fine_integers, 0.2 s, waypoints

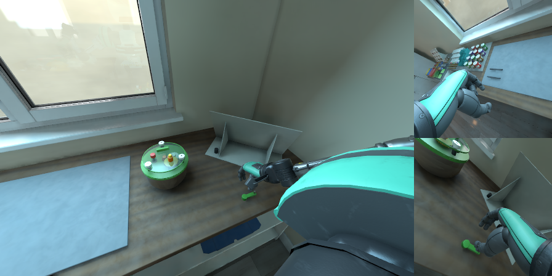R 306 -412 92, 5 -2 -100, 98 -20 5, 36, tips 15 21 124, 24 72 125, 6 72 126, -10 40 66, -22 39 60. L 389 428 352, 0 -1 -100, -86 -51 1, 21, tips 15 -22 125, 15 -72 125, 7 -43 74, -10 -40 66, -22 -39 60. Base. Head -35 35. Camera 96 -50 611, 64 -47 -61, -57 -82 3
30570,-41172,9225,24018,19532,328,3609,1475,2118,12403,2367,7229,12547,600,7225,12552,-1000,4029,6597,-2157,3904,5985,38902,42822,35205,27199,-15588,-7,2062,1504,-2183,12462,1489,-7179,12502,656,-4311,7450,-969,-4002,6619,-2157,-3910,5956,0,0,0,-6046,6096

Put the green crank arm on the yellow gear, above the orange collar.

29022,-41289,7311,23938,19700,281,3622,1487,2106,12402,2366,7234,12545,598,7230,12548,-1008,4051,6521,-2162,3951,5941,38923,42814,35202,27201,-15589,-11,2039,1519,-2198,12462,1482,-7142,12500,652,-4324,7473,-970,-4004,6632,-2140,-3909,5958,-13,-22,-1,-6050,6092
